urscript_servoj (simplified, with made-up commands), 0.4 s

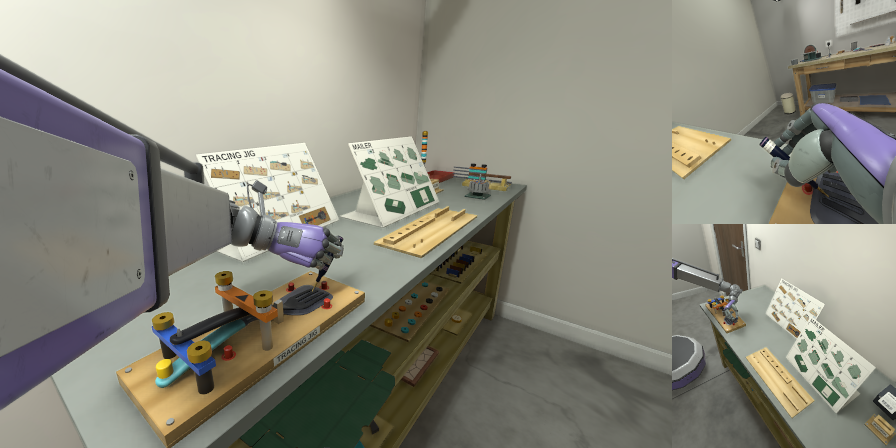R joints 54 73 262 -69 -82 164, 318 -732 97, -18 -78 -59, -98 11 15, 11, tips 14 32 122, 23 60 122, 5 56 122, -8 28 64, -17 31 56. Torso joints 704. Base. Camera 42 -193 358, 42 -85 -32, -90 -44 -1
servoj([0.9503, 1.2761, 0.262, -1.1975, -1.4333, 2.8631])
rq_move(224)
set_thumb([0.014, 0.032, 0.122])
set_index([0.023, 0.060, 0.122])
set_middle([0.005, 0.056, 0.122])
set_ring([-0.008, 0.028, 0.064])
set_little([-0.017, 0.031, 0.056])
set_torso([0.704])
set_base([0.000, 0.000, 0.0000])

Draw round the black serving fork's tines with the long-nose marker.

servoj([0.9584, 1.2757, 0.266, -1.2128, -1.4250, 2.8726])
rq_move(254)
set_thumb([0.015, 0.047, 0.117])
set_index([0.022, 0.054, 0.120])
set_middle([0.006, 0.047, 0.118])
set_ring([-0.008, 0.029, 0.064])
set_little([-0.016, 0.031, 0.057])
set_base([0.000, 0.000, 0.0001])
